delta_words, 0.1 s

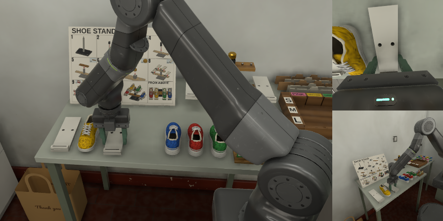R -173 674 740, 0 100 0, 100 0 0, 57. Base. Camera 687, 0 60 80, 100 0 0

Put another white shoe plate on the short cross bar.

R up 5 tipaway 0 close 11 B500500500
